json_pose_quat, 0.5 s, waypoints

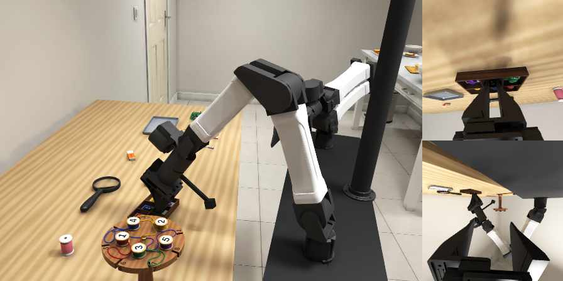R 183 -78 131, 43 86 -27, -88 47 10, 75. L 469 205 24, 55 -4 -83, 7 100 0, 16. Camera 122 993 609, 24 -88 -41, -96 -28 3
{"right": {"position": [0.183, -0.078, 0.131], "rotation": [0.497, -0.383, 0.699, 0.345], "gripper": 0.075}, "left": {"position": [0.469, 0.205, 0.024], "rotation": [0.290, 0.036, 0.956, -0.011], "gripper": 0.016}}

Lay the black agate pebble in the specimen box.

{"left": {"position": [0.469, 0.205, 0.019], "gripper": 0.024}}
